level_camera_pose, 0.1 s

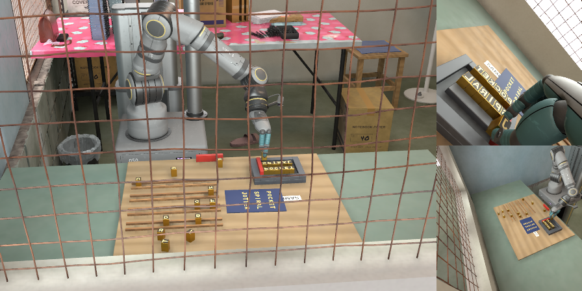R 122 680 1298, 1 98 -19, 7 -19 -98, 3, tips 13 29 104, 13 52 105, 6 38 53. Base. Camera 743, 0 45 89, 100 1 0
R530670574501598481507481402003t500500500i500500500m500500500 B500500500

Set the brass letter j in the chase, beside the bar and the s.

R530672575501598481507481402000t501512496i502488496
